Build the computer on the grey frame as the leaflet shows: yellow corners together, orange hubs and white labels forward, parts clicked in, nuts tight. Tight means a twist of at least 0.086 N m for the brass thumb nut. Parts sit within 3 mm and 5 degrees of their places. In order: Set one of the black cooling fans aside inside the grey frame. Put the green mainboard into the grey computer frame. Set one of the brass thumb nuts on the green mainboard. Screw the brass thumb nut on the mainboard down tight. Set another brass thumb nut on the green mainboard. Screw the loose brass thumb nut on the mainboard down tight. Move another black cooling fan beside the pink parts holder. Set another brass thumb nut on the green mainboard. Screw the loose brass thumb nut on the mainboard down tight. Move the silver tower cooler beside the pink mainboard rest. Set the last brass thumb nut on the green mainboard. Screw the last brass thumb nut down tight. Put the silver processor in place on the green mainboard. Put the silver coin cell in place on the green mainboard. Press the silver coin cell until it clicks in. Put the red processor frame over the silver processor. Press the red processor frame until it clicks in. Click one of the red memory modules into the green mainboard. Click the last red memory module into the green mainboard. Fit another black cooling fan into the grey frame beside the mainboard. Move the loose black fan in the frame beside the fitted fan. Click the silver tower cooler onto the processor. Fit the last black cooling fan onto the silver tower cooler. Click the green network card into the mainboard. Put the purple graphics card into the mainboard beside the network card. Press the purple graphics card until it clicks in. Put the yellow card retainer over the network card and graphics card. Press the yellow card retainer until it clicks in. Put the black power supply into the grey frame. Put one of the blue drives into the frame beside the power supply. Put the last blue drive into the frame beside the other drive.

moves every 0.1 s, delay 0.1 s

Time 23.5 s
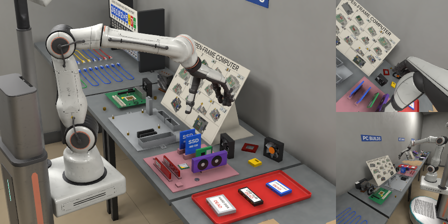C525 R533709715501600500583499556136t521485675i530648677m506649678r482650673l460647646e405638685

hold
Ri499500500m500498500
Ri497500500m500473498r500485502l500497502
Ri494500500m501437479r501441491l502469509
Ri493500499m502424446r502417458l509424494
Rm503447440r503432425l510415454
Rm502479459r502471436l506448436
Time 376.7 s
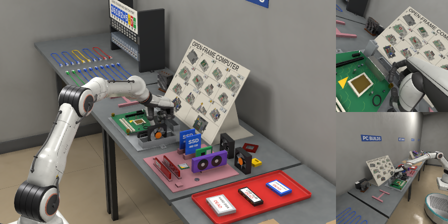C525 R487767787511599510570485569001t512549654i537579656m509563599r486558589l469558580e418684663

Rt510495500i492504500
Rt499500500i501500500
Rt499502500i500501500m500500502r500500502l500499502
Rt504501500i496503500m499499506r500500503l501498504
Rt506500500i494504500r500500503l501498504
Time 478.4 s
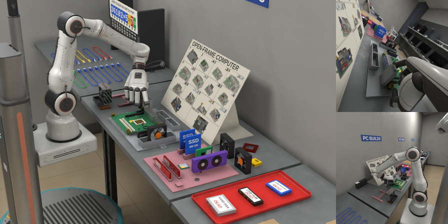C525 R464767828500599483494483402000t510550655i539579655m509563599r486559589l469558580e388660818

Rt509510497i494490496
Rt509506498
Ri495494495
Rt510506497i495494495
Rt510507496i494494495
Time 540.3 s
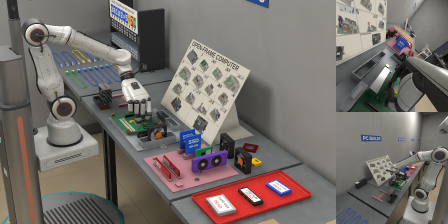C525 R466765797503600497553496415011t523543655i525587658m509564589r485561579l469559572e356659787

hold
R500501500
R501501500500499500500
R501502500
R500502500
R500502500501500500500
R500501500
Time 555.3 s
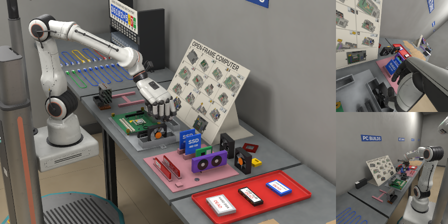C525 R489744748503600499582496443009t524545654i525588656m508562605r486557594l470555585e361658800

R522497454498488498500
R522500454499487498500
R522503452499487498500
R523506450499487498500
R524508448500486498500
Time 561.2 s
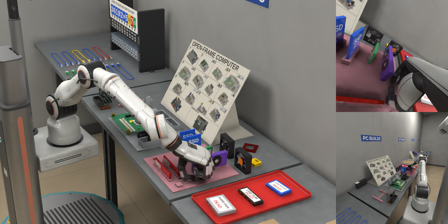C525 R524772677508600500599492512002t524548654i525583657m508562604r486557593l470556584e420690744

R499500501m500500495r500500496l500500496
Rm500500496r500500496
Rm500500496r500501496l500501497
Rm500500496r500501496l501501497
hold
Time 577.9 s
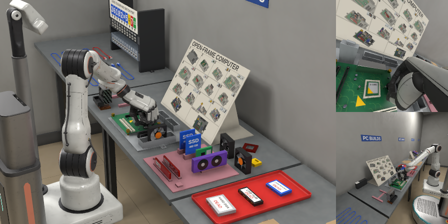C525 R472767781507600501600493494000t524556655i527574657m509562599r486557588l470556580e417659687

R500505499r499501498
R500505498t500503499i500497499
R500507498i501497499m500501498r499501498l500501498
R500509498m500501497r500501497l500501497
R500500499500500500500m500501496r500501497
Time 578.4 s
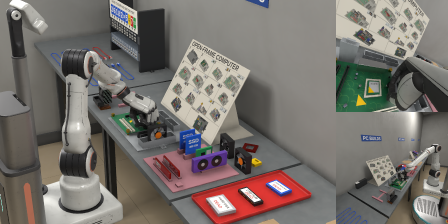C525 R472768781508600501600492494000t524556654i527573656m509563596r486558585l469558577e417659688

Rr500501497l501500498
Rm500500498r500502498
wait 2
Rm500500499l500501499
R500500499
R500491499499500500500
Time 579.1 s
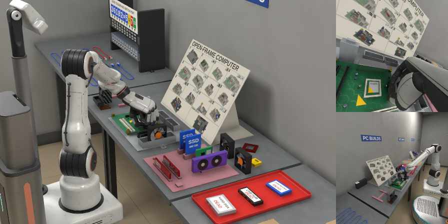C525 R472768781508600501600492494000t524556654i527573656m509563592r486560582l469558574e417659687

R501479499t501503499
R512471489501496500500t501502499i500499499m500500502r500499501l501499501
R528471473501490501500t500497500i499505500m500499507r499500504l500499502
R539472463502486502500t500492500i498510500m499500509r500498508l500499506
R541472461503485501500t500492501i498510500m499500506r500499505l500498505
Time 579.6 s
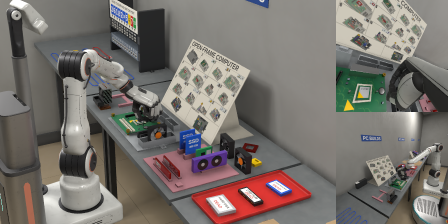C525 R477758776507600502600493501000t525556654i527575657m509562594r486560583l469558575e415657677

R540473461502485500500t500494500m500500503r500499503l500499503
R539474462502485500500t500498500m500500503r500500503l500500502
R538477467502487501500i500501500m500500503l501500502
R536481473501489501500m500500503r500500503l501500502
R537484476501489500500m500500503r500499502l501500502
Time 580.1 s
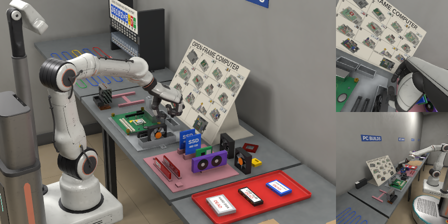C525 R499744757502600507596496529005t524548655i525586657m509562602r486558591l469557581e405658659

R538488479501489500500r500499502l500500502
R540491482501489500500
R542492485501489500500l501499501
R545495487501488500500l501499501
R550498489501487501500
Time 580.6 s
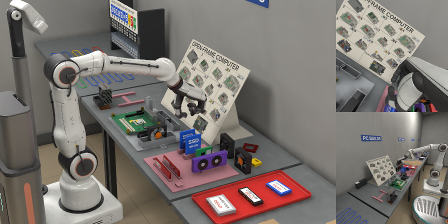C525 R521738747499600509587497549005t524548655i525586657m509562605r486557593l469556584e409657667

R556499489501486501500
R558499489502486501500
R558499489502486501500
R558500490501486501500
R552500491501487501500
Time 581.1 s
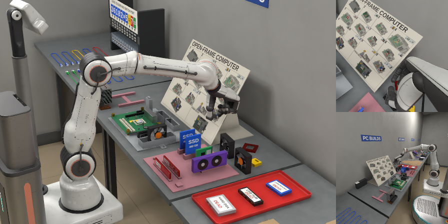C525 R551737741493599509571499570005t524548655i525586657m509562605r486557594l470556584e438661677

R545500491501488501500
R542501492501489501500
R538510493501491501500
R536522494501492501500
R531532495501493501500
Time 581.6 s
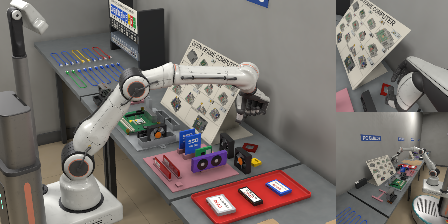C525 R576739737488599508553500585005t524548655i525586657m509562605r486557594l470556584e469678681

R518538497501495500500
R506538499
R501528500
R499518500
R499507500
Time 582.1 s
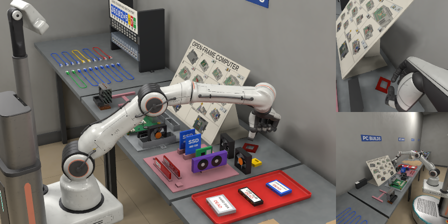C525 R585757735485599508546500589005t524548655i525586657m509562605r486557594l470556584e482690681

hold
hold
hold
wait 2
R498498500
hold
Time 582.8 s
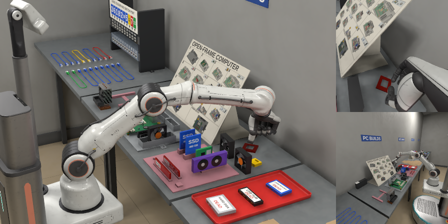C525 R585759735486599508547500588005t524548655i525586657m509562605r486557594l470556584e482690682

hold
hold
R497508501
R495518503
R493525504500500501500
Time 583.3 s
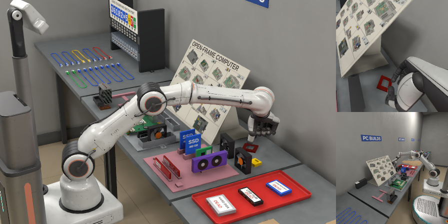C525 R585762736486599508547500588005t524548655i525586657m509562605r486557594l470556584e481690682

R493525503
R495521502
R496513502
R498505500
R499501500
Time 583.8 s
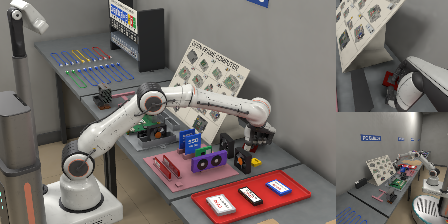C525 R582773737485599508547500588005t524548655i525586657m509562605r486557594l470556584e481690682

R499499500
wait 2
R499500499
R499501499
R499501500
R499501500
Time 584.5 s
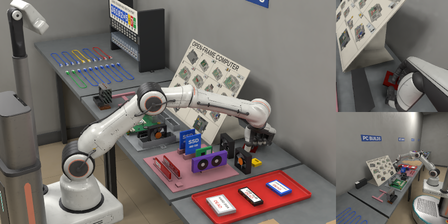C525 R582773737485599508547500588005t524548655i525586657m509562605r486557594l470556584e481690682

R499502500
R499502500
R499499500
hold
hold
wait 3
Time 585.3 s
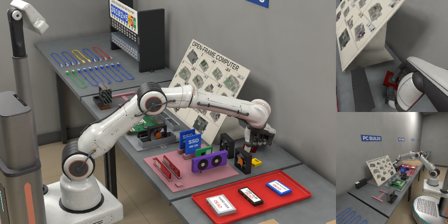C525 R582774737485599508547500588004t524548655i525586657m509562605r486557594l470556584e481690682

Rt500502500i500498500
Rt500505500i501495500
hold
Rt500499500i501495500
Rt500498500i500499500
Rt500501499i500498499m500500499r500500499l500500499
R499500499t500504499i500497498m500499495r500500496l501500496
hold
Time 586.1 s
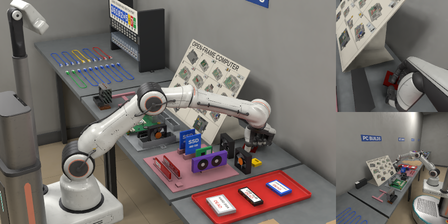C525 R582773737485599508547500588000t524550655i526581657m509562605r486557593l470556584e481690682

Rt500504499m500500495r500500496l501501496
Ri500497499m500500495r500500496l501501496
R500501500r500500496
Rm500500496r500501496l500501497
R499500500m500500496r500501496l500501497
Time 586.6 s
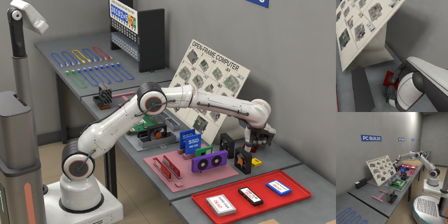C525 R582774737485599508547500588000t524551654i526580656m509562597r486557587l470557578e481690682

hold
Rm500501497r499502498l500501498
hold
hold
R499498499
R499494499
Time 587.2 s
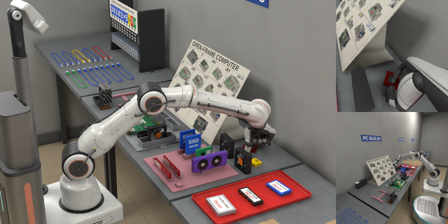C525 R582773737485599508547500588000t524551655i526580656m509563591r486559582l469559574e481690682

R499487500
R498477500i501496499m500501500r500501499
R494463497
R488450494500502500500
R479448490500504500500i500497498m500500501l500500501
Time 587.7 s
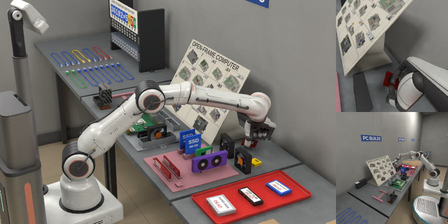C525 R581764737485599508547500588000t524552655i526579657m509563591r486560582l469559574e479687682

R470452486500505500500t500504498
R463458484500507500500t501504498
R456463485500508501500i501496498l501500500
R449472494500509501500
R447482505500509501500
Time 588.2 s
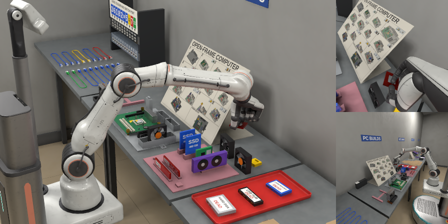C525 R564739730487599510557499582000t524552654i526579657m509563592r486560582l469559574e456668677

R447493517499508501500
R449503526499508501500
R449508531499508501500
R451509532500507501500
R452510532500507501500
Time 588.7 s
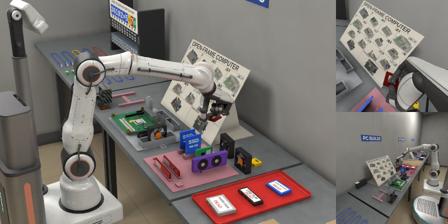C525 R536737739489599512570499571000t524552654i526579657m509563592r486560581l469559574e427658674

R452510532500507500500
R453509532500508500500
R452510532500508501500
R454510531501507501500
R454510531501507500500
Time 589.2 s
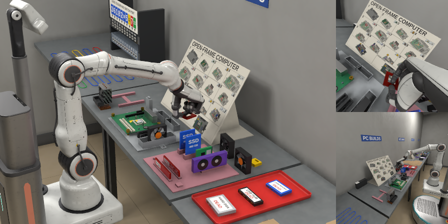C525 R510743757491599514580499560000t524552654i526579657m509563592r486560581l469559574e410657667

R456509530501507500500
R457509529501507501500
R456509530500508502500
R456509530500508501500
R455510530501507501500
